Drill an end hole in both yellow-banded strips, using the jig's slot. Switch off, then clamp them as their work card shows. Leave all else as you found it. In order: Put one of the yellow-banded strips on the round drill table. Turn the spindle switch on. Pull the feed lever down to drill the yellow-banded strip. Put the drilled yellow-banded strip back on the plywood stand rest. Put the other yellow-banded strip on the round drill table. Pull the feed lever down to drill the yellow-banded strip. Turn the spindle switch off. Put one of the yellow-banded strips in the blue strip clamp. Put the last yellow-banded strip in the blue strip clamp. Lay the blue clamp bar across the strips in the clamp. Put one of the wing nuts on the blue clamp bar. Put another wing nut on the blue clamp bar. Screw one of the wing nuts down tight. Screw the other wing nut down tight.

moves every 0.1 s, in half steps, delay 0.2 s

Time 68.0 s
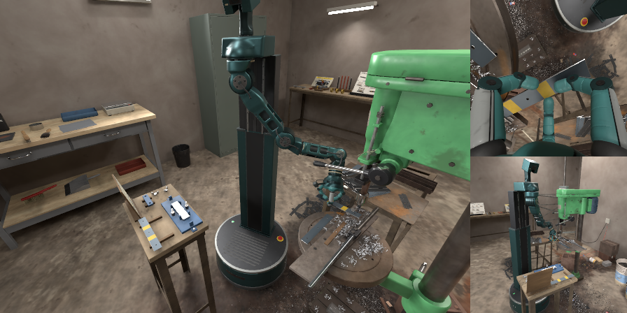C529 R610685463500600500537500593030t500474637i516509634m478512637e552611492

R465488545
R468476541
R475472531
R484476521
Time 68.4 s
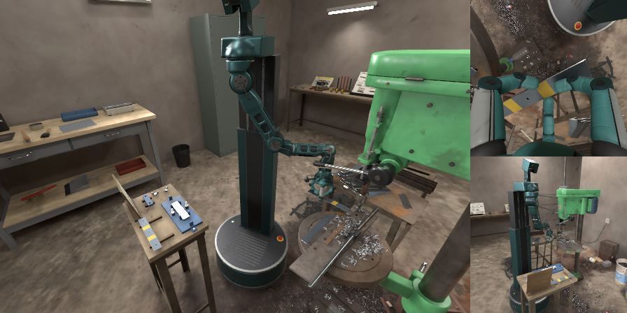C529 R602682473500600500537500593030t500474637i516509634m478512637e543617497

R493488511
hold
hold
R501498498
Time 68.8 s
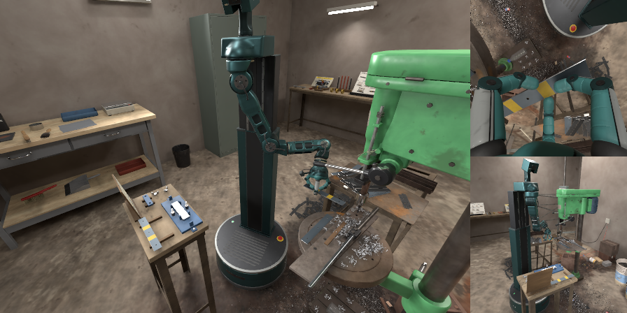C529 R600679476500600500537500593030t500474637i516509634m478512637e540618498

Ri500499500m505496497
Ri500499500m505496497
Ri500499500m505496497
Ri500499500m505496497
